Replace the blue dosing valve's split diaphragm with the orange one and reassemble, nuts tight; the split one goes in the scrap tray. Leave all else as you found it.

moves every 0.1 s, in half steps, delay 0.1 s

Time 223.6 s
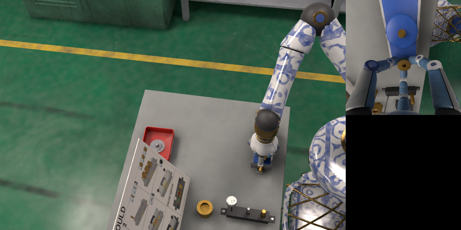C559 R544872428500600500563500422024t500480646i519511647m485509646e582762482

R497500503502612501500i487495494
R499500502500610500500e500478479
R499500502500610500500
R500500503500610500500e498478477
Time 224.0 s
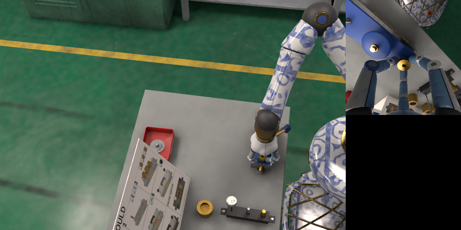C559 R544872429500600500487500401024t500480646i519511646m485509646e582757478

R500500503501610498500
R500500503500612500500
R500500503502610501500e499474470
R502500501502610501500
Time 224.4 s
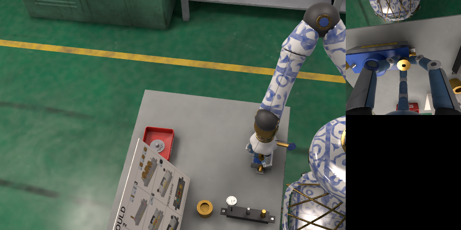C559 R544872429500600500426500433024t500479647i519511646m485509646e582751472

R502500501500610500500
R502500501500610500500
R502500501500610500500e499480465
R502500501501610498500
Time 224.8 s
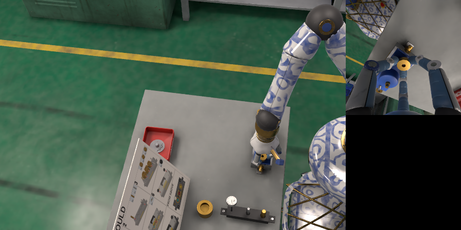C559 R545873429500600500402500518024t500479647i519511646m485508646e581746464

R503500500501612498500t500509496i487496495m509495495
R503500500502612501500e497480461
R503500500502610501500
R501500498500610500500
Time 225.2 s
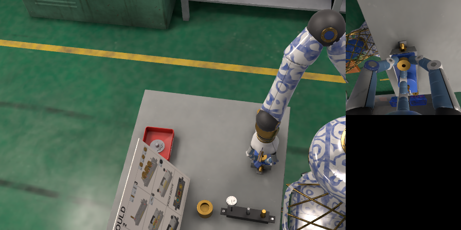C559 R545873429500600500445500583024t500480646i519511646m485509646e580742456

R501500498500612500500
R501500498503610500500e498488462
R501500498503610500500
R501500498501600498500e496486446
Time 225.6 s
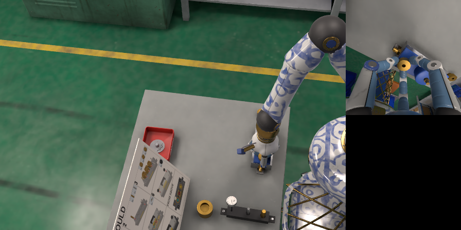C559 R545873428500600500522500598024t500480646i518512646m484509646e580739448

R501498498500580500500e497486439
R501498498502552501500
hold
Ri488494495m510496496
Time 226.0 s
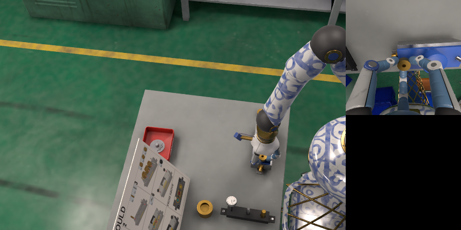C559 R545873428500600500573500568024t500480646i518512646m484509646e579736438

hold
hold
Rt500504499i494497498m505498498
Rt500499500i499500500m500499500e499500492
Ri501500500m499500500
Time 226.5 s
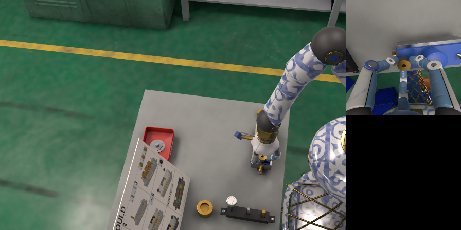C559 R545873428500600500574500567025t500479647i519512647m484509646e579736437

R500498500500496500500t500499500i501501500m499501500
R500496500500482500500t500498499i501501499m498502499
R500492500498464499500t500497500i502502500m497502500
R502492501498440499500t500494500i506503500m492505500
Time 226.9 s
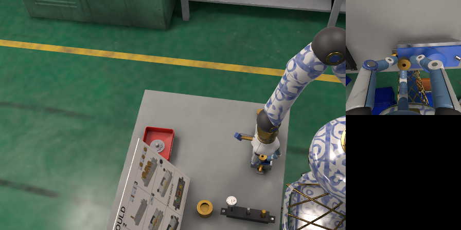C559 R545872428500600500568500574029t500477646i521513647m483510646e579736436

R500496503500418500500t500494500
R500498503500402500500t500496500i503501500
R500498503498396499500
R500498503498394499500
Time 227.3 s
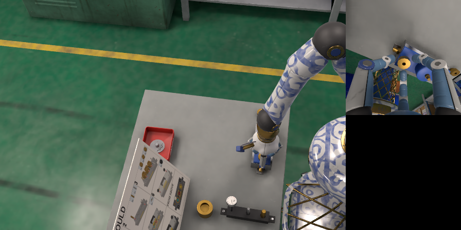C559 R545871428500600501522499598042t500471646i526515647m476514646e581736441

R500500503497394500500
R499500502497394500500
R497500503498394499500e502514544
R497500503500394500500
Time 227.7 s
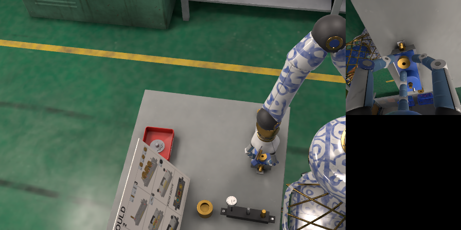C559 R545871429500600500439500579043t500471646i526515647m475514646e581738448

R497500503499394502500m499502501
R499500502497394500500m498503501e502520547
R497500500498394499500
R497500500498394499500m499500500
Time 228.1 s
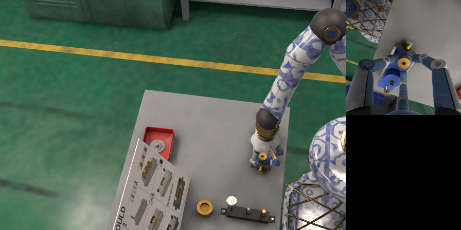C559 R545871429500600500401500513043t500471646i526515647m475515647e582741457

R498500499500394500500e500524540
R498500499500394500500
R498500499500394500500
R497500497498394499500
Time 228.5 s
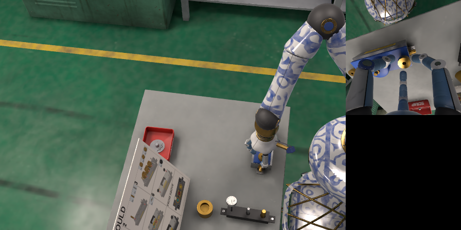C559 R544871429500600500420500440043t500471646i526515647m474515647e582746465

R498500499498394499500e502530538
R498500499499392502500
R500500497499392502500
R501500496500394500500e499528528
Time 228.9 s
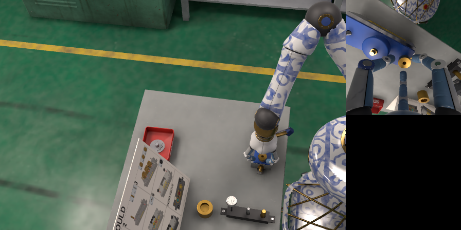C559 R544871429500600500486500401043t500471646i526515647m474514647e583751473

R501500496500394500500
R501500498500394500500
R501500498500394500500e500526524
R501500498500394500500
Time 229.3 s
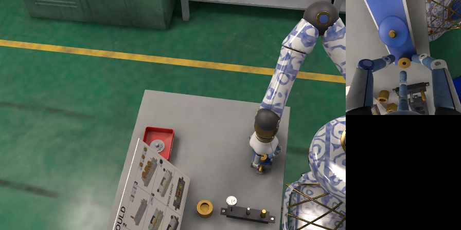C559 R544871428500600500560500420043t500471646i526515647m474514647e583756478

R503500500500394500500e502526523
R504500498500394500500
R503500500500394500500e503526521
R503502500500394500500
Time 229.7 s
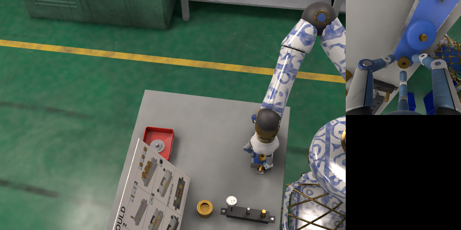C559 R545871428500600500599500485043t500471646i526515647m474514647e583762483

R502502501498394499500
R502502501498398499500e504538527
R500502500500404500500
R502506501499426502500
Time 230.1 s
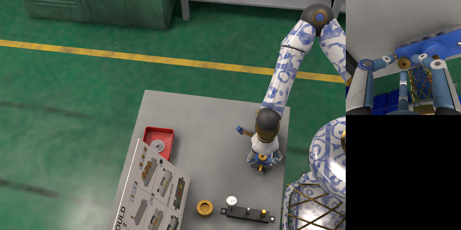C559 R545871428501600500582500557043t500471646i525515647m474514647e584768487

R500508500500450500500e499516510
R502504501500474500500e500512506
hold
R500500500
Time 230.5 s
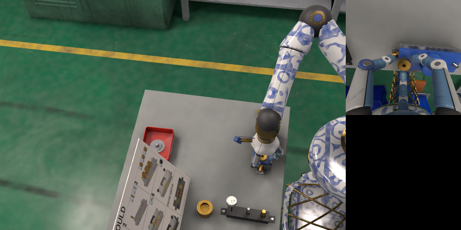C559 R545872428500600500560500580043t500471646i525515647m474514647e583771489

hold
R500500500t500502500i498498500m503499500
Rt500504500i496497500m505498500
Rt500504500i496497500
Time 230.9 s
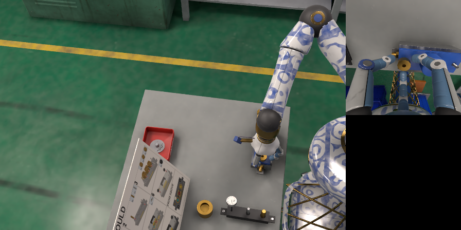C559 R545872428500600500560500580041t500472646i525514647m475514647e584771489

Rt500504500i495498500m504497500
Rt500504500i495498500m504497500
Rt500504500i495498500m504497500
Rt500504500i499500500m505498500
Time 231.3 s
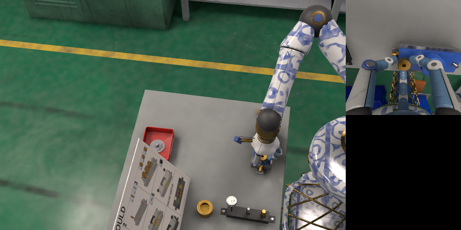C559 R545872428500600500560500580030t500477646i520511647m480511647e584771489

Rt500504500m505498500
Rt500504500m502499500
Rt500502499i494496498m504498498
Rt500505497i489493495m508495495
hold
R500500500500504500500i491495496
R500500500500522500500m507497497
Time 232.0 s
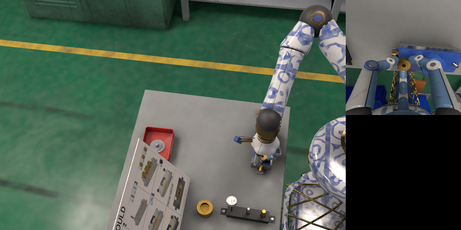C559 R545873428500600500560500580024t500480646i519510647m484509646e584771489

R500500500500546500500
R498500499500574500500e497488492
R498500499500596500500
R498500499500608500500t500506497i489495495m508495496e496484489
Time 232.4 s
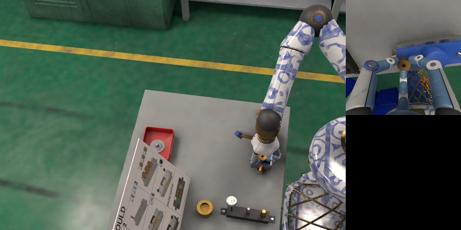C559 R545873428500600500582500557024t500480646i519510647m484509646e583770488

R498500499500610500500t500505498i490497496m507495497
R497500500500610500500t500506497i488497495m507494496e498486487
R497500500500610500500t500507498i487495495m509494496
R497500500500612500500t500507497i487494494m510494495e499482486
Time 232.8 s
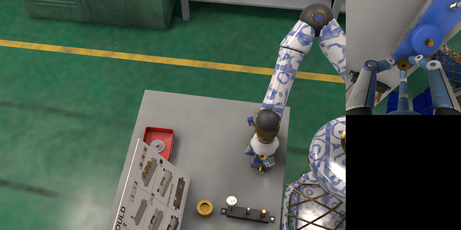C559 R545873428500600500598500482024t500480646i519510647m484509646e583766485

R497498500500610500500
R497500500500610500500e497480485
R496500502502610501500
R497498503502610501500e498478480
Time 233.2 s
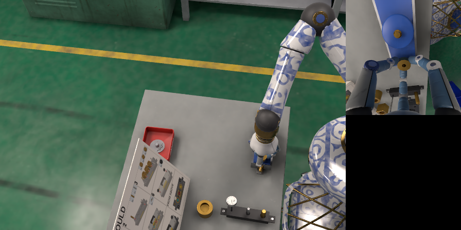C559 R544873428500600500555500416023t500481646i519510647m485509646e582762482

R497498503500610500500
R499500504500610500500
R500500503500610500500e498476477
R500498503500610500500
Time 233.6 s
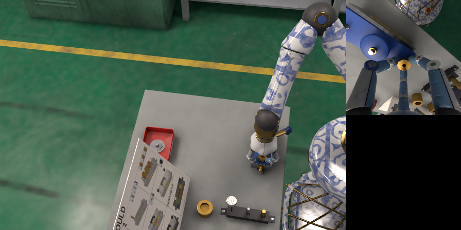C559 R544873429500600500478500403023t500481646i519510647m485509646e582756477

R500498503500610500500
R500498503501610498500e499476470
R500498503501610498500i486496495m508495496
R503498503502610501500e499476467
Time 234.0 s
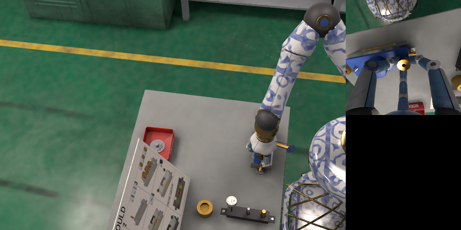C559 R544873429500600500414500448024t500480646i519510647m485509646e582751472

R503498503502610501500
R502500501500610500500
R502498501501610498500
R503498500501610498500e498478462
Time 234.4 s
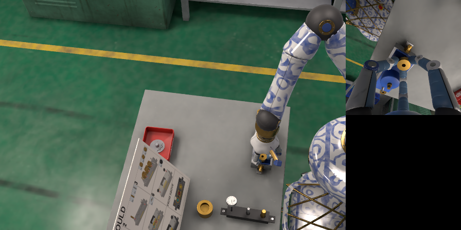C559 R545873429500600500403500526024t500480646i519510647m484508646e581746464

R503500500502612501500
R503500500502612501500e498482462
R503500500500610500500
R503498500500610500500
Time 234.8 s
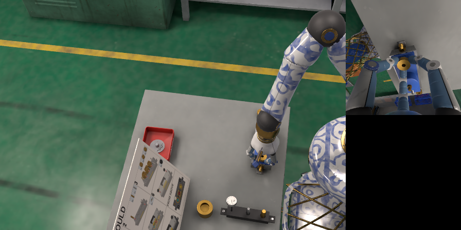C559 R545873429500600501452499588024t500480646i518510647m484509646e580741455

R501498498500610500500
R501500498500610500500e497488463
R501500498501608498500e496488452
R501498498501590498500e496486444
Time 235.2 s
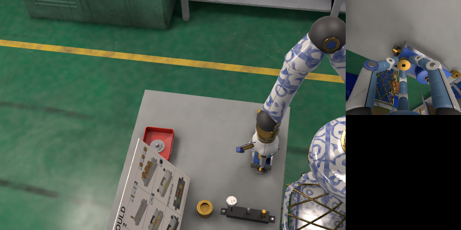C559 R545873428500600500530500595024t500480646i518510647m484508646e580739447

R501498498503568500500
R501498498502536501500e499494467
R501498498500512500500
Rt501506498i488496495m508496497
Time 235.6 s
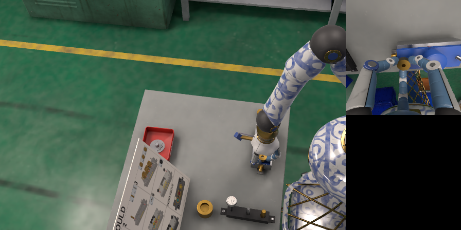C559 R545873428500600500573500569024t500480646i518510647m484508646e579737438

Rt501505498i490496495m506497497
Rt501506498i488495495m508496497
Rt501505498i490496496m507497497
Rt500502499i497499499m502499499
Rt500499500i501500500m499500500
Rt500498500i501501500m499501500e500498487
R502498501500498500500t500498500i501501500m498501500
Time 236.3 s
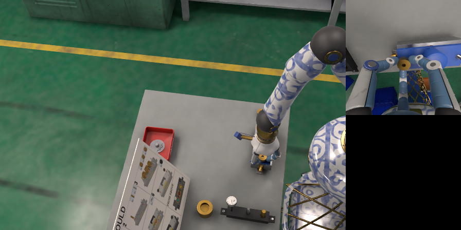C559 R545873428500600500573500568026t500479646i520511647m483509647e579737438

R500496500t500498500i501501500m498501500
R500490500500498503500t500495500i504503499m494504500e509492489
R500476503502480513500t500494500i505503499m493505500e531478482
R503462508505458522500m494504500
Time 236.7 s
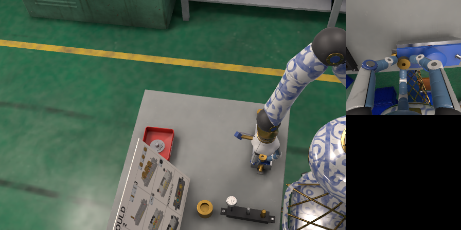C559 R545872428499600500572501569032t500476646i522512647m481510647e580735435

R507454532506446521500t500497500
R507456559508442515500
R506472582513442509500
R506490592516442506500
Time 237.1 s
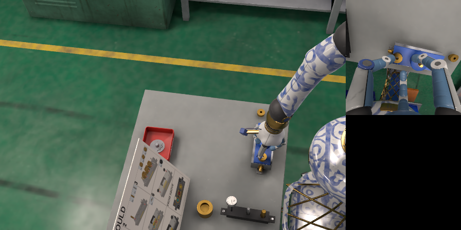C559 R546863435485599502543505590043t500471646i526514646m475514647e593729437

R508498596519442503500
R511500598521444503500
R511500598523444504500
R509500597524444502500
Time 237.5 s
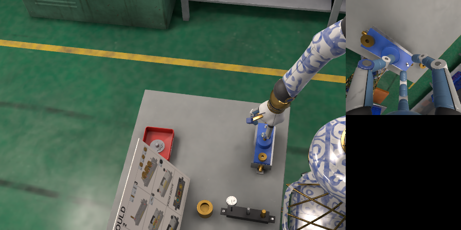C559 R547862455480598508502492600043t500471646i526515646m475514647e597728445

R508504596519444493500
R506512592513446482500
R503534576502446476500
R500556555495444472500
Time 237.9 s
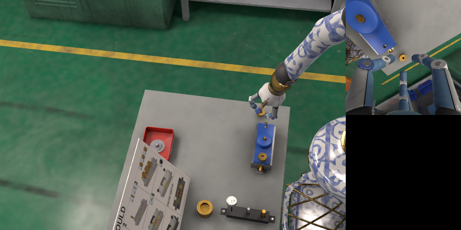C559 R549863475481597512462481590043t500471646i526515646m475514647e600732457

R497562531491442471500
R497556513488446474500
R499538502492466485500
R500524500497488495500
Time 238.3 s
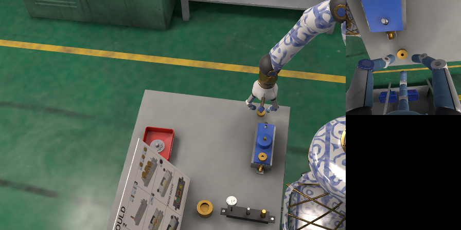C559 R549875483498600502426497568043t500471646i526515646m475514647e598746478

R501510498500498500500
R500504500
hold
hold
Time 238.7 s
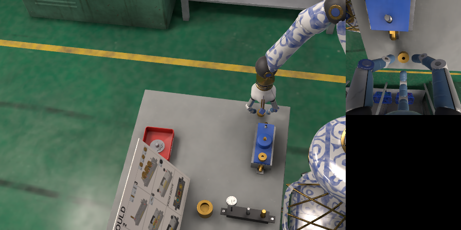C559 R550879483500600500423500563043t500471646i526515646m475514647e596749480

hold
R501508498
R501518496
R498524496e489516509
R500524497e488516511
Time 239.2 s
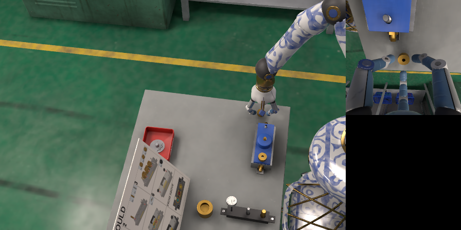C559 R550881483500600500423500563043t500471646i526515646m475514647e595750481

R500520500
R500514500
R500508500
R500504500
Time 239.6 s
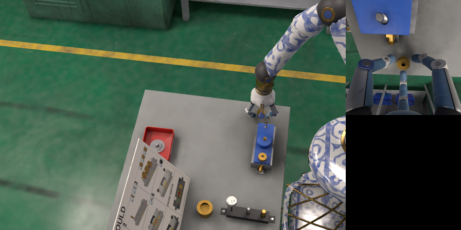C559 R549885483500600500423500564043t500471646i526515646m475514647e593753482

hold
hold
hold
Rt500504500i496498500m505498500
hold
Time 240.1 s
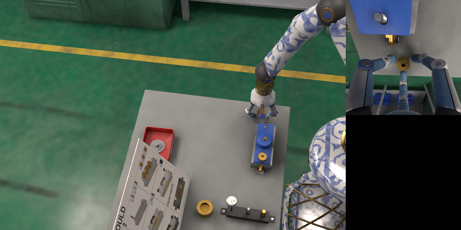C559 R549885482500600500423500564043t500471646i526515646m475514647e592753482

Rt500504500i496498500m505497500
Rt500504500i496498500m505497500
Rt500504500i496498500m504497500
Rt500504501i496498500m505497500
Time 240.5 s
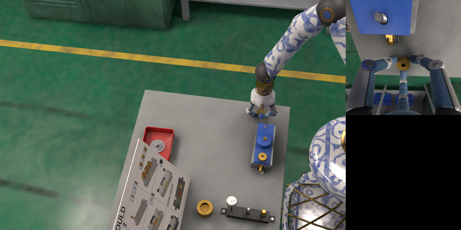C559 R549885483500600500423500564031t500476646i521512647m481511647e592753482

Rt500504501i496498500m505497500
Rt500499500i498499500m502499500
Rt500503498i496497498m504497497
Rt500507497i492495496m508495495
Rt500510496i489494494m511494494
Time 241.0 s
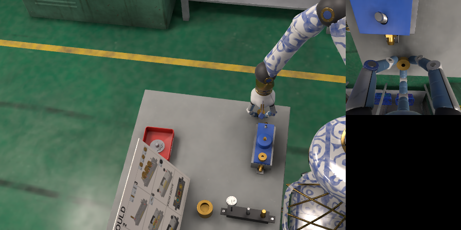C559 R549885483500600500423500564026t500478647i519511647m484509647e592753482

hold
hold
hold
R500494500
